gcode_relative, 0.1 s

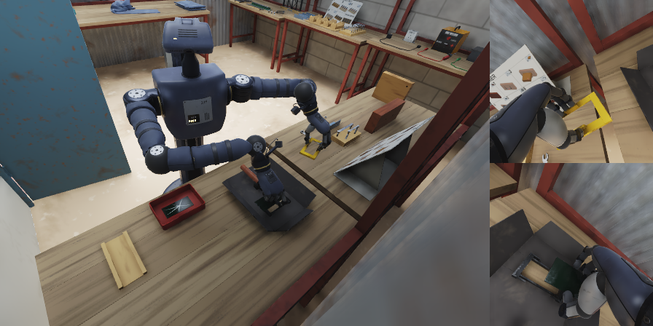R 581 117 62, 0 0 -100, 97 22 0, 29, tips 16 17 107, 17 77 108, 6 45 63, -10 42 56, -22 41 51. L 459 382 154, 0 0 -100, -87 -49 0, 42, tips 15 -19 125, 21 -76 126, 3 -76 125, -12 -69 122, -27 -72 109. Base. Camera 1007 -265 771, -62 37 -69, 44 89 8

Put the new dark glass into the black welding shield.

T1 G91 G1 X-1.6 Y7.2 Z-4.3 A-0.6 B0.9 C0.0 S13.3
T2 G91 G1 X0.0 Y0.0 Z0.0 A0.0 B0.0 C0.0 S27.0
